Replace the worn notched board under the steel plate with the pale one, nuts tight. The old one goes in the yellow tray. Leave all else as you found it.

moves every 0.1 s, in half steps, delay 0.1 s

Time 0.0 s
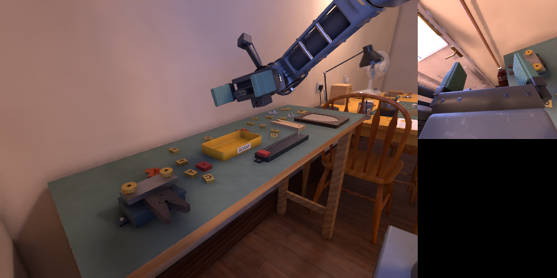C520 R510514356430507428432528568094e577468327

hold
B500500497
B500500491
B500500481
B500500470
R502500501 B500500460
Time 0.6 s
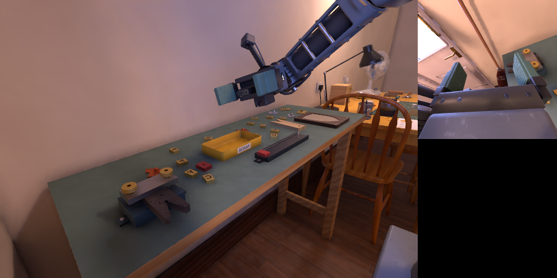C520 R513514359428507431435527571094e578468327

B500500451
B500500444
B500500437
R501500503 B500500431
B500500425
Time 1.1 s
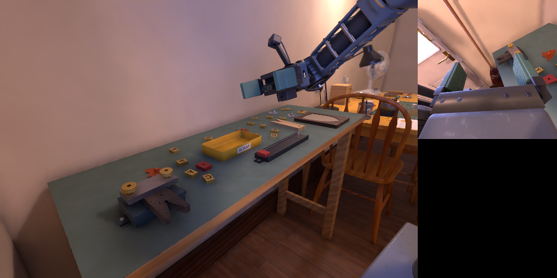C520 R528514375416507446450527582094e585468331

B500500420
B500500417
B500500415
B500500414
B500500414
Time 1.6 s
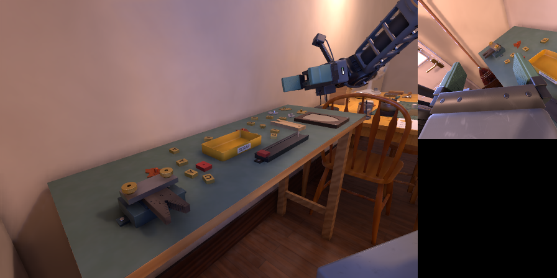C520 R556514392404507472475527593094e598468333

B500500416
B500500418
B500500421
B500500427
B500500433
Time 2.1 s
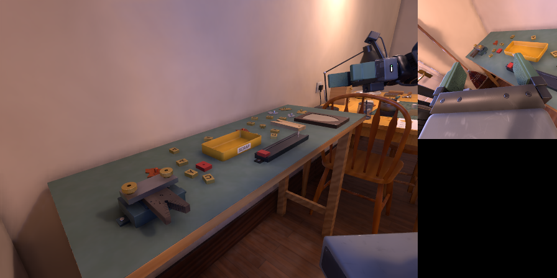C520 R589514401400507501503527596094e611468332

B500500440
B500500448
B500500456
R497500499 B500500465
B500500474
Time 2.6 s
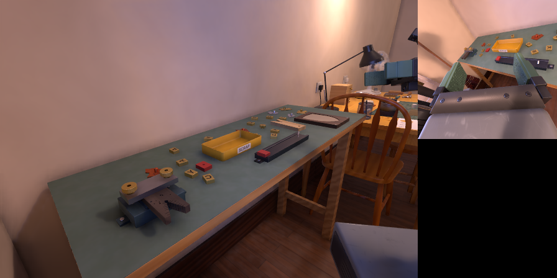C520 R611514401402507521522527594094e620468329

B500500485
R498500501
hold
hold
hold
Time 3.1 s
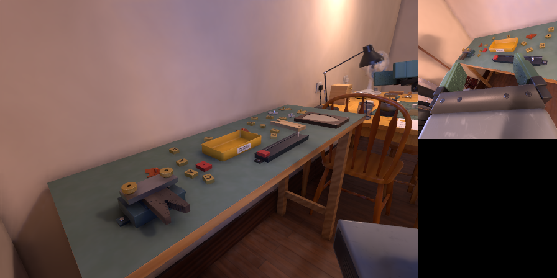C520 R615514400403507525526527593094e622468328

hold
B502500505
B506500514
B510500526
B514500537
R498500501 B517501547
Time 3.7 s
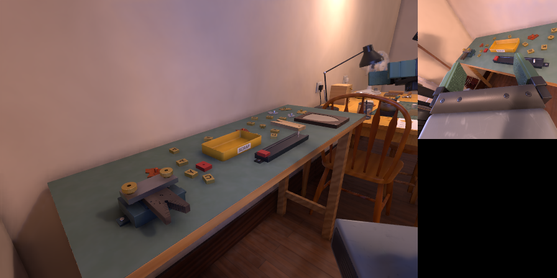C520 R611514403403507521522527594094e621468331

B521501555
B524501562
R498500501 B527502568
B529502576
B530502579
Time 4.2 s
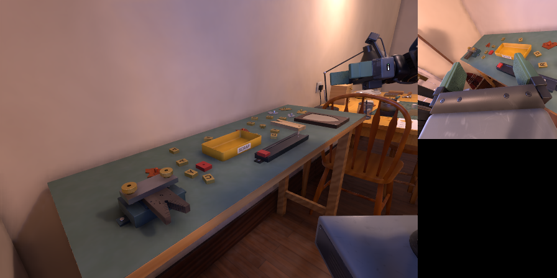C520 R590514414400507501503527596094e614468345

B531502581
B533503585
B533503586
B533503584
B532503580
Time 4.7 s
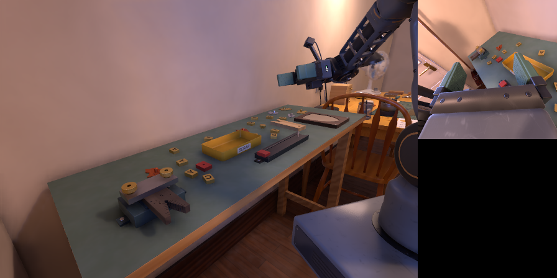C520 R554514421404507471474528593094e598468363

B530502577
B529502573
B527502568
B524502562
B521502554
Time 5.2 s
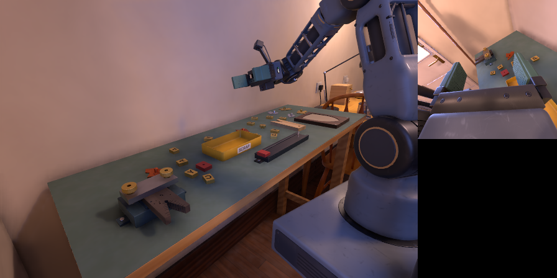C520 R522514419416507447450528582094e580468374

B517501544
R502500501 B514501535
B510501526
B506501517
R502500501
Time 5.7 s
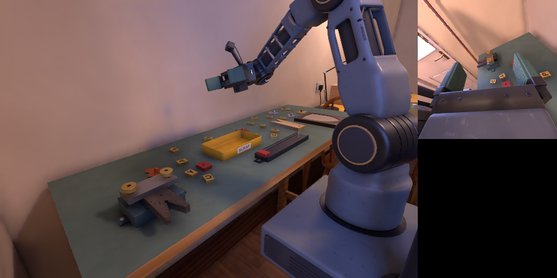C520 R504514414425507434438528574094e568468379

hold
hold
hold
R493508489499496490500 B500500500
R484518476498490480500
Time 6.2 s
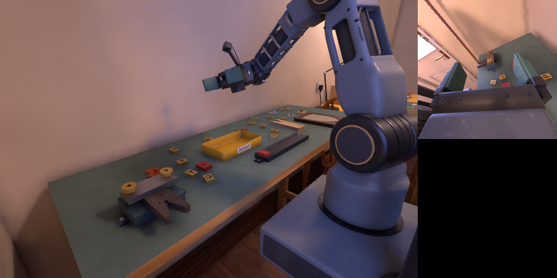C520 R504514413426507434437527573094e568468379

R473532460497484466500
R469544446497480451500
R466556433501478437500
R464564424507478427460
R466568421516480423460
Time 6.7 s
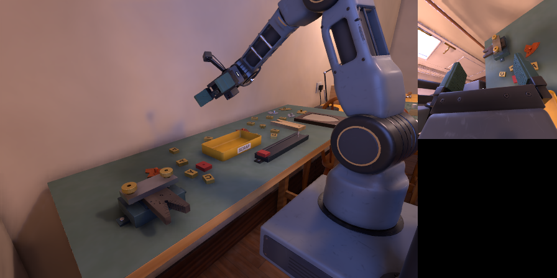C520 R497523402442530424442551564094e563468377

R470570421527482421460
R472568427539488423500
R470564433552494429460
R464556441564500441465
R456546445572502455500
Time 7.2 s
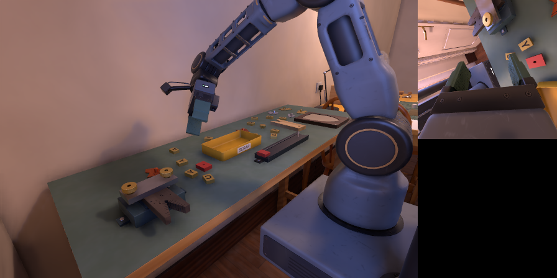C520 R489541383488575435475561575073e555468369

R448530450572506474500
R445516455565506490500
R449502460553506502500
R457498467538504507500
R468496476525502508500
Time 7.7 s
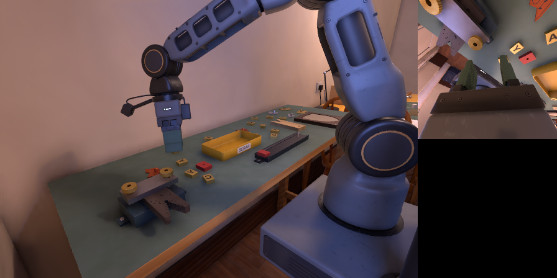C520 R476548370505599487489514598047e549468358

R480496483515502507500
R489498491507502504500
hold
R500500500
hold
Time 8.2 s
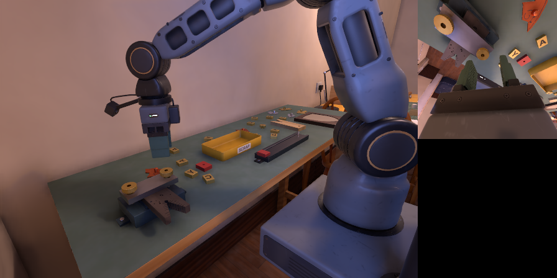C520 R470547366500600500490500600047e548468355

hold
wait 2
R504520493500498500500
R507540488
R508554486500496500500
R506554490500496500500
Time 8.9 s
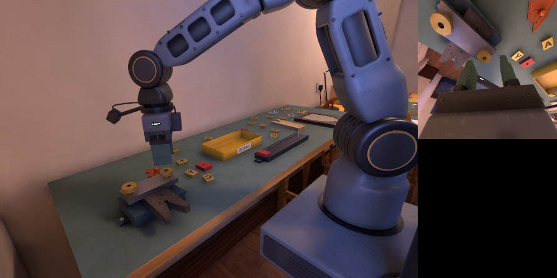C520 R471552364500600500489500599047e548468355

R504544493
R502530497500498500500
R501516498
R500506500
hold
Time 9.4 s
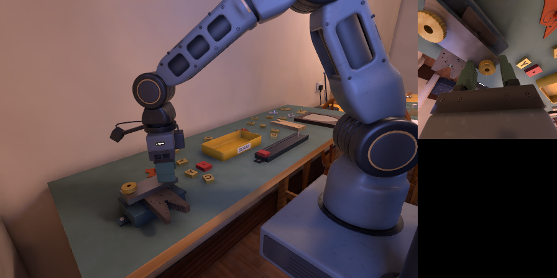C520 R472561363500600500487500599047e545470355

R500498500500500500470
hold
hold
hold
hold
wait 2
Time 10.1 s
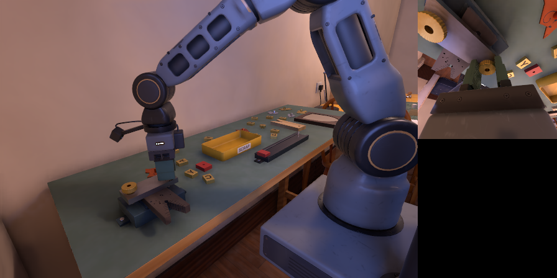C520 R472561363500600500487500599029e545470355

hold
R500500500500482500500
R500500500500458500500
R500500500500426500500
R500500500499402502500
R500500500497392501500
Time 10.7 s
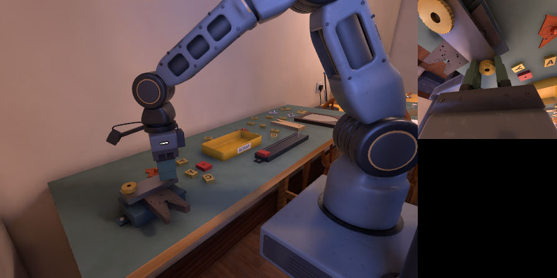C520 R472561363500600500461500592030e544470354

R500500500498392499500
R500500500498390499500
R500500500498390499500
R502500501498390499500
R503500499498392499500
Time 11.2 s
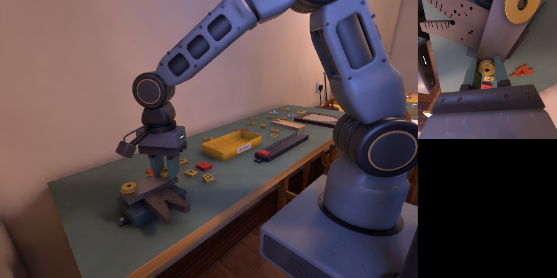C520 R472561363500600500402500520028e545470354

R503500499498392499500
R503500499498392499500
R503500499498392499500
R503500499498392499500
R503500499498392499500
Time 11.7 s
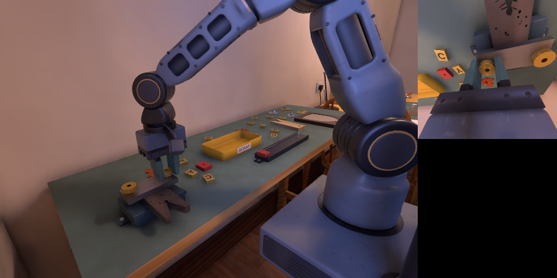C520 R471561363499600500428500430028e545470354

R503500499498392499500
R503500499498390499500
R503500499498390499500
R504500500498392499500
R503500502498392499500
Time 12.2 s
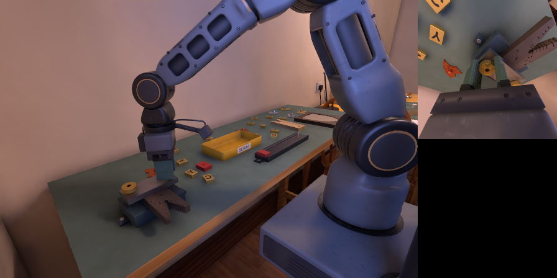C520 R471561363499600500518501402028e545470354

R503500502498392499500
R503500502499392497500
R503500502499392497500
R503500502499392497500
R502500501498392499500
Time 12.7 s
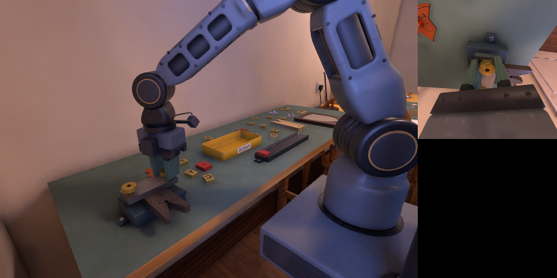C520 R472561363499600501591501459028e545470354

R502500501498392499500
R502500501499392497500
R502500501499392497500
R501500503499392497500
R501500503498396499510
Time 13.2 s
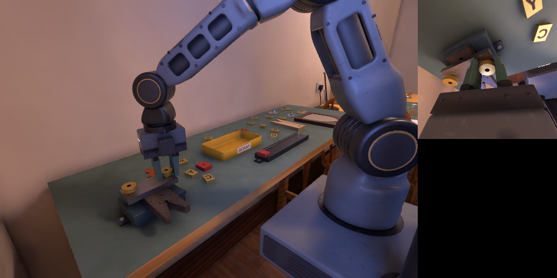C520 R472561363499600500586500552028e545470354

R501500503498414499500
R501500503500440500500
R500500500500468500500
hold
hold
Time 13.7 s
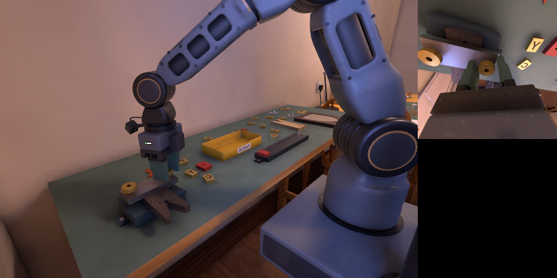C520 R472561363500600500536500593038e545470355

hold
hold
hold
R502500501500520500500
R502500501500544500500
R500498500500574500500
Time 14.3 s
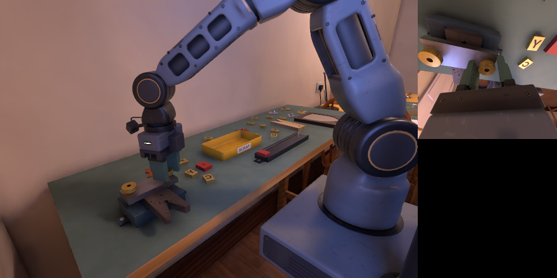C520 R472561363500600500544500590038e545470355

R500498500503600499500
R500500500503612499500
R500500500502616501500
R500500500500616500500
R500500500500616500500
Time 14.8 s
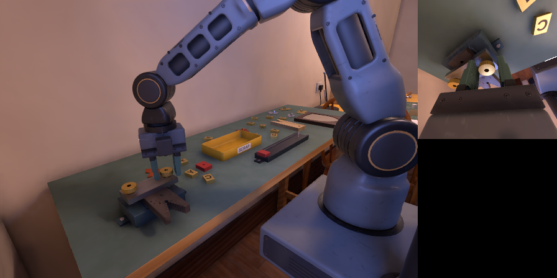C520 R472561363500600500598500520038e545470354

R500500500500616500500
R500500500503616499500
R500500500501616498500
R500500500500616500500
R499500502502616501500
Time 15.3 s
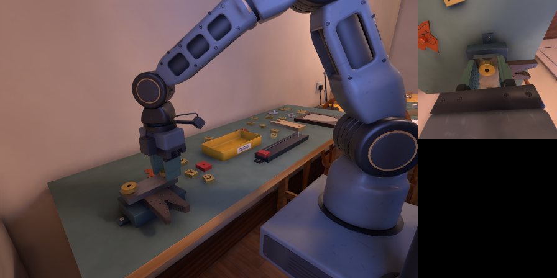C520 R472561363500600500567500426038e545470354

R500500500502616501500
R498500499500616500500
R500500500500616500500
R500500500501616498500
R500500500501616498500
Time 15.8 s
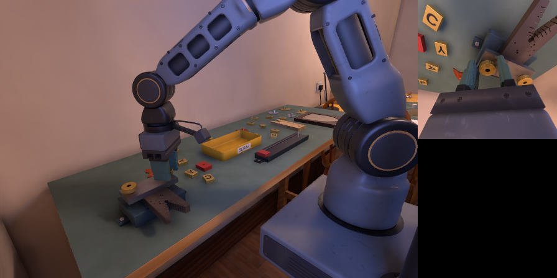C520 R472561363500600500470500405038e545470354

R500500500502616501500
R500500500502616501500
R500500500500616500500
R500500500500616500500
R500500500502616501500
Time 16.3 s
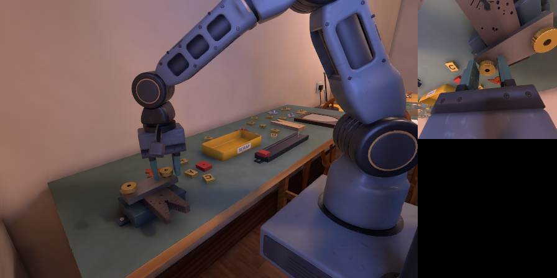C520 R472561363500600500402500478038e544470354

R500498500503616499500
R500498500500616500500
R500500500500612500478
R500500500502590501500
R500500500500560500500
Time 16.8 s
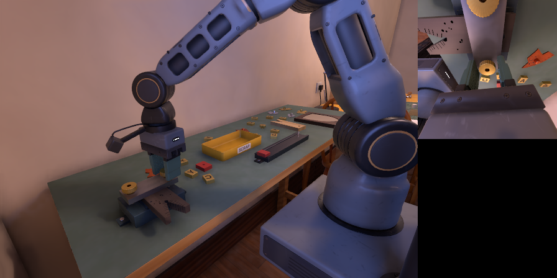C520 R472561363500600500429500571038e545470355

R500500500500512500500
R502500501500470500500
R502500501500428500500
R502500501500400500500
R502500501500384500500
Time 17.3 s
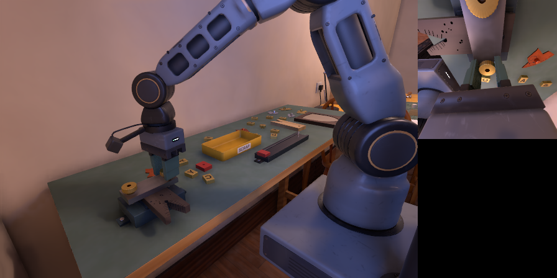C520 R472561363500600500418500558029e545470354

R500500500498382499500
R500500500498382499500
R500500500498384499500
R500500500498384499500
R500500500498386499500
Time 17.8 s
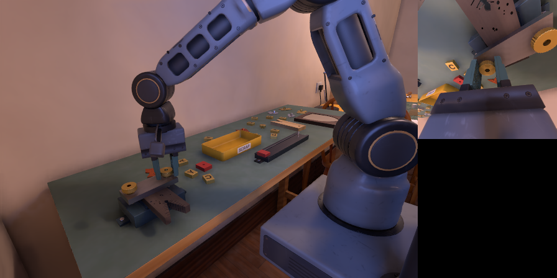C520 R472561363500600500409500458029e545470354

R500500500498384499500
R500500500498384499500
R500500500498384499500
R500500500497382501500
R500500500497384501500
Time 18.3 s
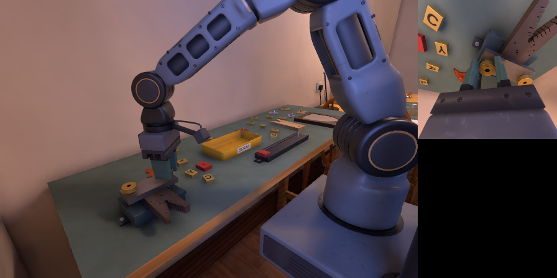C520 R472561363500600501490501401029e544470354

R500500500497384501500
R500500500498384499500
R500500500498384499500
R500500500498384499500
R500500500498384499500
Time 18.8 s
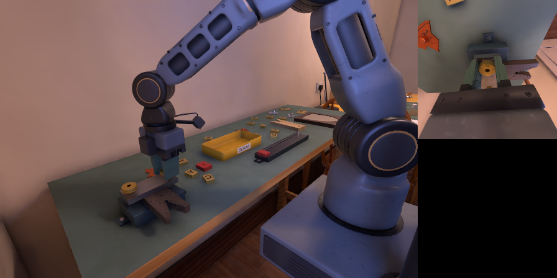C520 R472560363499600501581501441029e545470354

R500500500498384499500
R500500500498384499500
R500500500498384499500
R500500500498384499500
R500500500498384499500
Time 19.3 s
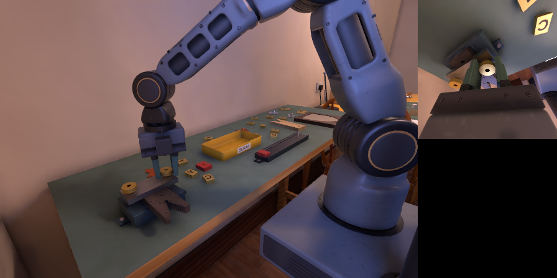C520 R472560363499600500592501540029e545469354

R500500500498388499510
R500500500500412500500
R500500500500438500500
R500500500500468500500
R500500500500488500500
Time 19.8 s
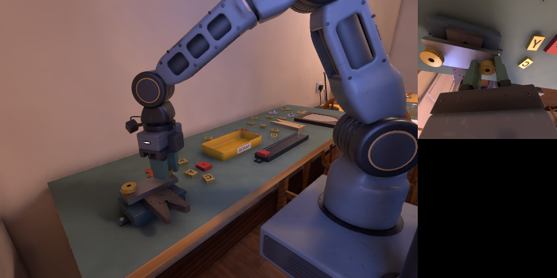C520 R472560363500600500537500593034e545470354

hold
hold
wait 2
R500500500500520500500
R500500500500544500500
R500500500500576500500
